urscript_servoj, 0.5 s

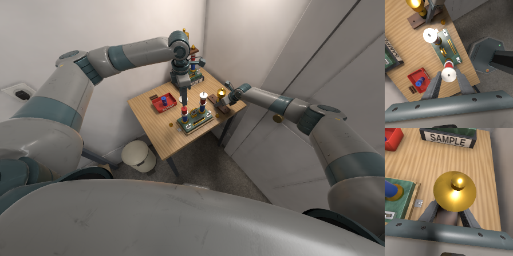R joints 64 24 -91 68 69 -39 4, 771 -69 19, 37 38 -85, 71 -70 0, 57. L joints 77 33 -78 108 81 -98 9, 570 136 236, 0 0 -100, -90 -43 0, 45. Torso joints 820. Base. Camera 124 12 729, 50 9 -86, 17 -99 0
servoj([1.1197, 0.4112, -1.5801, 1.1912, 1.2084, -0.6843, 0.0622]) # right
rq_move(141) # right
servoj([1.3421, 0.5776, -1.3623, 1.8922, 1.4074, -1.7091, 0.1598]) # left
rq_move(166) # left
set_torso([0.820])
set_base([0.000, 0.000, 0.0000])

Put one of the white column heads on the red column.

servoj([1.1202, 0.4117, -1.5795, 1.1915, 1.2097, -0.6843, 0.0611]) # right
rq_move(161) # right
servoj([1.3112, 0.5767, -1.3566, 1.8843, 1.3829, -1.7057, 0.6638]) # left
rq_move(185) # left
set_base([0.000, 0.000, 0.0003])
